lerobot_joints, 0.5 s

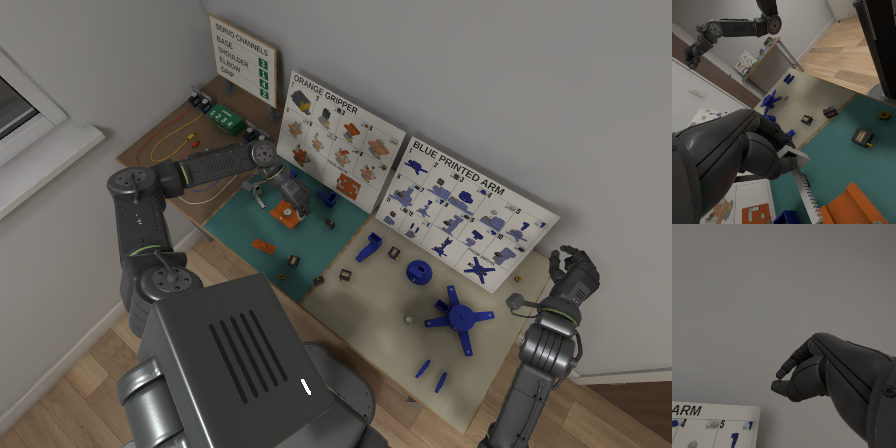R joints 12 33 2 121 20 -42 48, 585 -278 392, 76 37 -54, 65 -37 67, 0, tips 13 31 104, 13 47 105, 5 37 62, -8 33 55, -18 33 50. L joints 47 68 -66 92 119 -64 -89, 436 290 163, 4 -11 -99, 8 99 -10, 6, tips 13 -30 104, 20 -48 105, 6 -48 106, -8 -35 47, -18 -35 43. Torso joints 843. Base. Camera 140 -98 1049, 33 29 -90, 60 -80 -4
{"right_j1.pos": 11.5, "right_j2.pos": 32.7, "right_j3.pos": 2.4, "right_j4.pos": 121.1, "right_j5.pos": 19.5, "right_j6.pos": -41.6, "right_j7.pos": 48.3, "right_grip.pos": 0, "right_thumb_x.pos": 12.5, "right_thumb_y.pos": 31.3, "right_thumb_z.pos": 104.4, "right_index_x.pos": 13.5, "right_index_y.pos": 47.4, "right_index_z.pos": 105.1, "right_middle_x.pos": 5.5, "right_middle_y.pos": 36.9, "right_middle_z.pos": 62.2, "right_ring_x.pos": -8.5, "right_ring_y.pos": 33.4, "right_ring_z.pos": 55.4, "right_little_x.pos": -18.3, "right_little_y.pos": 32.6, "right_little_z.pos": 50.3, "left_j1.pos": 47.1, "left_j2.pos": 68.3, "left_j3.pos": -65.9, "left_j4.pos": 92.2, "left_j5.pos": 119.1, "left_j6.pos": -64.0, "left_j7.pos": -89.3, "left_grip.pos": 7, "left_thumb_x.pos": 13.0, "left_thumb_y.pos": -29.7, "left_thumb_z.pos": 104.3, "left_index_x.pos": 20.1, "left_index_y.pos": -48.1, "left_index_z.pos": 105.3, "left_middle_x.pos": 5.6, "left_middle_y.pos": -47.7, "left_middle_z.pos": 105.6, "left_ring_x.pos": -8.2, "left_ring_y.pos": -35.4, "left_ring_z.pos": 47.0, "left_little_x.pos": -18.3, "left_little_y.pos": -35.0, "left_little_z.pos": 42.8, "t1.pos": 843.2, "forward.pos": 0.0, "left.pos": 0.0, "turn_left.pos": 0.0}

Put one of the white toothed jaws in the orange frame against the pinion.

{"right_j1.pos": 11.5, "right_j2.pos": 32.7, "right_j3.pos": 2.4, "right_j4.pos": 121.2, "right_j5.pos": 19.5, "right_j6.pos": -41.6, "right_j7.pos": 48.3, "right_grip.pos": 0, "right_thumb_x.pos": 12.4, "right_thumb_y.pos": 31.1, "right_thumb_z.pos": 104.5, "right_index_x.pos": 13.1, "right_index_y.pos": 47.5, "right_index_z.pos": 105.1, "right_middle_x.pos": 5.5, "right_middle_y.pos": 36.9, "right_middle_z.pos": 62.3, "right_ring_x.pos": -8.5, "right_ring_y.pos": 33.4, "right_ring_z.pos": 55.5, "right_little_x.pos": -18.1, "right_little_y.pos": 32.6, "right_little_z.pos": 50.3, "left_j1.pos": 45.1, "left_j2.pos": 66.1, "left_j3.pos": -67.7, "left_j4.pos": 84.2, "left_j5.pos": 114.7, "left_j6.pos": -63.1, "left_j7.pos": -90.0, "left_grip.pos": 0, "left_thumb_x.pos": 14.5, "left_thumb_y.pos": -41.7, "left_thumb_z.pos": 100.3, "left_index_x.pos": 19.0, "left_index_y.pos": -42.5, "left_index_z.pos": 103.4, "left_middle_x.pos": 5.0, "left_middle_y.pos": -41.8, "left_middle_z.pos": 102.3, "left_ring_x.pos": -8.3, "left_ring_y.pos": -34.7, "left_ring_z.pos": 47.6, "left_little_x.pos": -18.1, "left_little_y.pos": -35.0, "left_little_z.pos": 42.7, "t1.pos": 843.2, "forward.pos": 0.0, "left.pos": 0.0, "turn_left.pos": 0.0}
